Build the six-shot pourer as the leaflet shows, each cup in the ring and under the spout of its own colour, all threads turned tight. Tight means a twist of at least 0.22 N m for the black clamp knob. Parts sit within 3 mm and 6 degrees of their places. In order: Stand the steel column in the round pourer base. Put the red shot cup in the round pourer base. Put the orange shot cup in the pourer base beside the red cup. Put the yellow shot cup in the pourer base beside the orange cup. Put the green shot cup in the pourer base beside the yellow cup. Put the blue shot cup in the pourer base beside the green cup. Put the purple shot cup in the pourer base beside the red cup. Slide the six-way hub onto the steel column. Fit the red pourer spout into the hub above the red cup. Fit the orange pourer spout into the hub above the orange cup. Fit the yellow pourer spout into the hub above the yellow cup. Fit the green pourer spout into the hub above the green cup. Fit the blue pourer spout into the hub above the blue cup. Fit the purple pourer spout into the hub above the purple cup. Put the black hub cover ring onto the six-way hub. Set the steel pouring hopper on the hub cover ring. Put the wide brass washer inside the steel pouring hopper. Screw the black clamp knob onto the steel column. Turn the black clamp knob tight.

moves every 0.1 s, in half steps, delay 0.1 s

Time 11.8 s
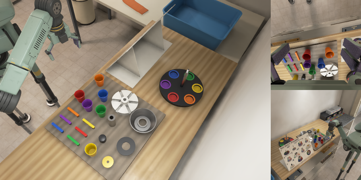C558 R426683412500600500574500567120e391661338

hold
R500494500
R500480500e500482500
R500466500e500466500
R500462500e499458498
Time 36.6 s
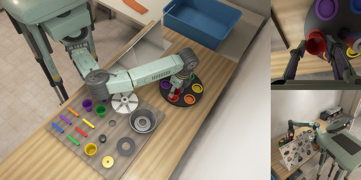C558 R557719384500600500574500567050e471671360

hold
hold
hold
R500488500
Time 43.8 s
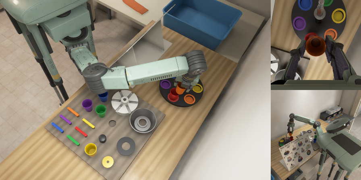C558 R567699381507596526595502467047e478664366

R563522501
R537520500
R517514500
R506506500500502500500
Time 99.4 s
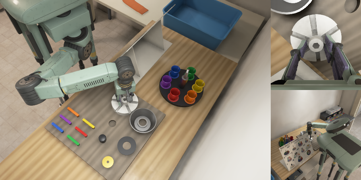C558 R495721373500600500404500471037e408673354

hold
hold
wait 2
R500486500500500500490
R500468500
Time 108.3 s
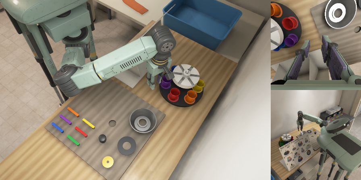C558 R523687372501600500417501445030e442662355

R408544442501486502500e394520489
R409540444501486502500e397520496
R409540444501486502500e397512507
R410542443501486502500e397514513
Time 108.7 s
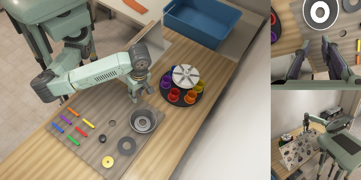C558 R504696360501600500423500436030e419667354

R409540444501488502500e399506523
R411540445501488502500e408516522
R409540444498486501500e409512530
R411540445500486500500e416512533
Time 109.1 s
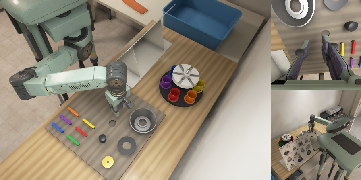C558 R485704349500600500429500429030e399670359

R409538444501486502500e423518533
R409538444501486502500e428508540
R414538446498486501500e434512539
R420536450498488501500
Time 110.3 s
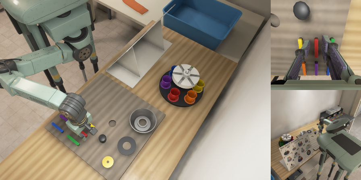C558 R453718329500600500441500419030e376674372

R500522500500498500500
R500532500
R500536500
R500530500
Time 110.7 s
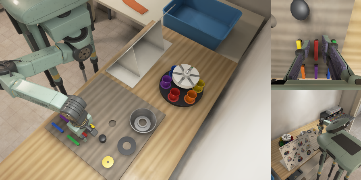C558 R453724329500600500441500419030e375676372

R500520500498500501477
R500512500
hold
hold
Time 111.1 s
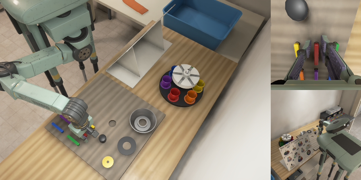C558 R453727329500600499441499419013e375678372

hold
hold
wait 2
R500488500
R503472501
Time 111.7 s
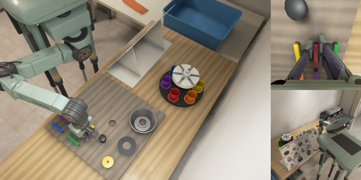C558 R453726329500600499442499419012e375677372

R514450507502508499500
R530436516503518501500
R554434528501530502500
R576440539500538500500
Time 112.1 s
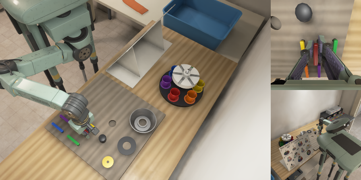C558 R457716331500600500435500424011e380669371

R590454546500542500500e559462474
R595462548500544500500e566478465
R595470550500544500500e569478468
R595472550499544498500e574484468
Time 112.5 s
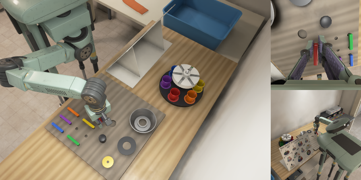C558 R478706342499600500413499451011e393662365

R595476550499544498500e579486471
R595480548499542498500e584494468
R597480549500542500500e589490475
R598480551501544497500e594496475
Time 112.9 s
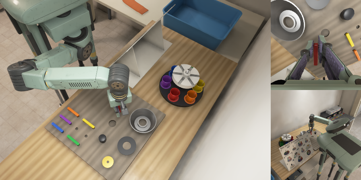C558 R499701353499600500402499480011e411660359

R595480550499544498500e595492484
R598480551499544498500e600498486
R597480549499542498500e601490499
R595480548499542498500e598494504
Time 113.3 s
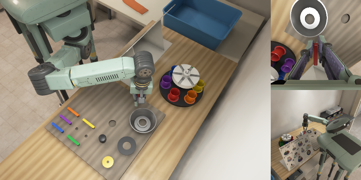C558 R516697362499600500400499507011e432658357

R596480552499544498500e603496510
R599484553500544500500e603490519
R600486550499544498500e602494524
R597488549499542498500e601504526
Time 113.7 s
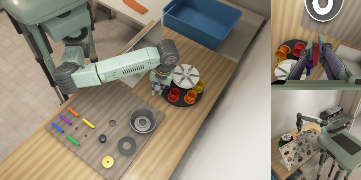C558 R537693372499600500407499538011e454656360

R588500547499536498500e589508529
R579510542499530498500
R552516529499516498500
R527518515
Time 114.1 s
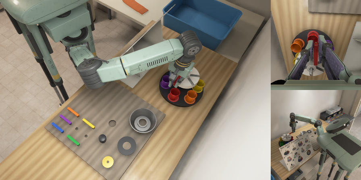C558 R555694382499600500419499559011e471658366

R510514503
hold
hold
hold
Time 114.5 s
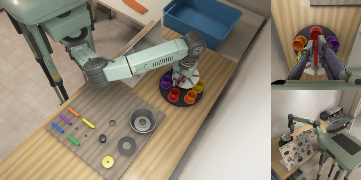C558 R557696383500600500419500559011e471658366

R498502501
R499508503
R499510503
R499512503
R498512501
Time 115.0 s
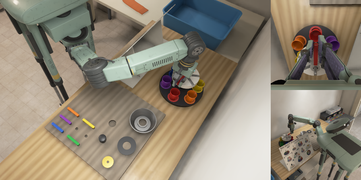C558 R556697383500600500419500559011e471659366

R500512500
R500512500
R500512500
R500512500
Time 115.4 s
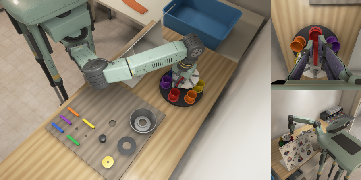C558 R556700383500600500419500559011e471660365

R500512500
R500512500
R500512500
R500510500
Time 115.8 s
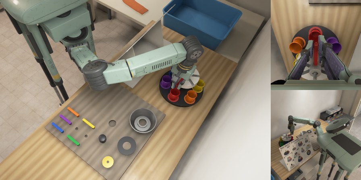C558 R556703383500600500419500559011e471661364

R500508500
hold
hold
hold
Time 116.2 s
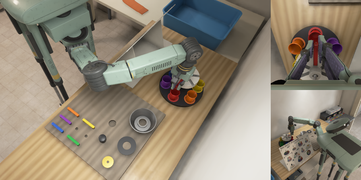C558 R556704383500600500419500559011e471661364

R500500500500502500513
hold
hold
hold
hold
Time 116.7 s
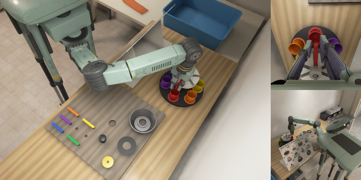C558 R556704383500600500420500560024e471661364

hold
R500494500
R500484500
R496466500500496500500
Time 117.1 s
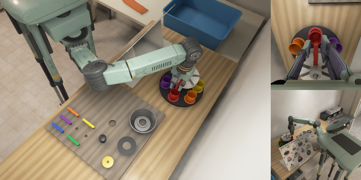C558 R556703383500600500420500560025e471661364

R486448497500490500500
R468442491500484500506
R439456483500474500500
R416480478500466500500
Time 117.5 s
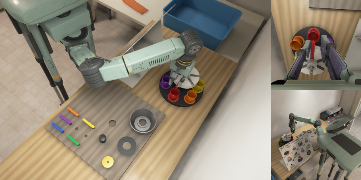C558 R550692382500600500413500550030e465657364

R403504474500462500500e415518459
R402518475501460502500
R402524475501460502500
R402526475501462502500
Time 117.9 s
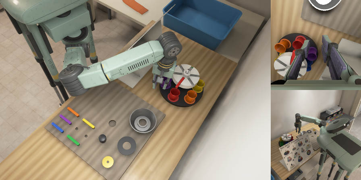C558 R527695376501600499402501521031e446661356

R402526475501462502500
R402528475501460502500e406538481
R402528475501460502500e399522495
R402526475501462502500e393512506
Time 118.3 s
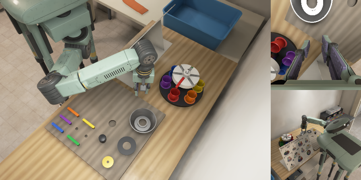C558 R507700371501600499400501493031e425668353

R402526475501462504500e392510515
R399526474501460504500e392514522
R402526475501460502500e392514530
R404526476501462502500e393506540
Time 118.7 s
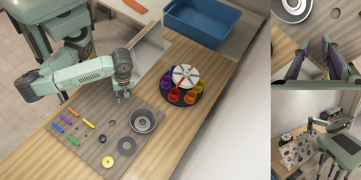C558 R488705366501600499405500469031e402671357

R404526476501462502500e396506548
R400526476501460502500e398508556
R402526475501460502500e402508563
R402526475501462502500e409508569
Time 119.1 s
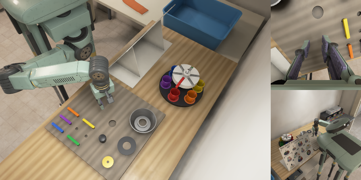C558 R466711360500600500420500441031e381672368

R402526475501462502500e415510573
R407524477500464500500e425504577
R416520478500466500500e438506570
R429516483501474502500e455498561
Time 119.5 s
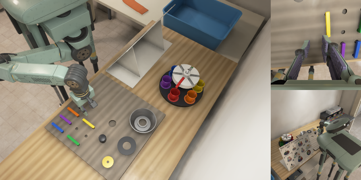C558 R447716356501600500437501423031e365674384

R447514485501484502500e468492549
R463510489499492503500
R483504496
R496502500
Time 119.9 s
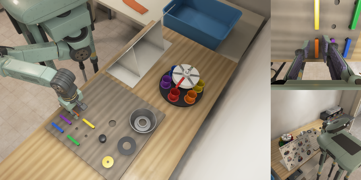C558 R440718354500600500441500419031e360674391

R500500500500500500500
hold
R500504500
R500512500
R500524500
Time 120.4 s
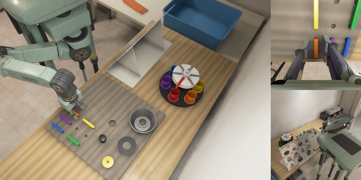C558 R440719354500600500441500419031e360675391

R500534500
R500536500500498500500
R500528500
R499516498500500500476
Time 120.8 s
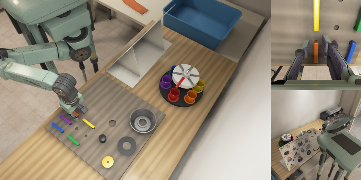C558 R440726354500600500442500419031e359678391

R500510500
hold
R500502500
hold
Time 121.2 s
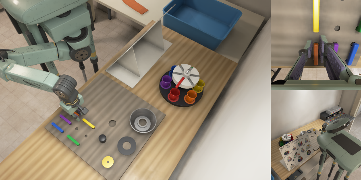C558 R440727354500600500441500419012e359678391

hold
hold
hold
R500488500
R502472499
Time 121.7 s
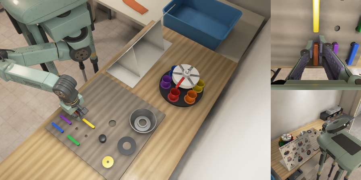C558 R440726354500600500441500419011e359678391

R512446502500502500500
R525428503500504500500
R552426505500508500500
R578434506500510500500
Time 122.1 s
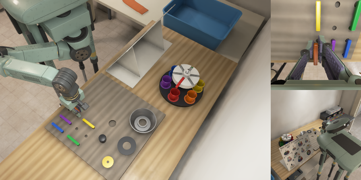C558 R448711355500600500438500421011e364670388

R595448507500512500500e574464432
R605460510500512500500e582478424
R608474511500512500500e588494419
R608480513499512498500e594486432
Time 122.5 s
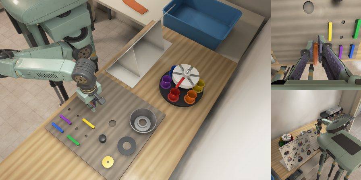C558 R467704356499600500432499426011e381663373

R610486512499512498500
R611488509499512498500e600480454
R611490509499512498500e605496451
R610492510499512498500e604498458
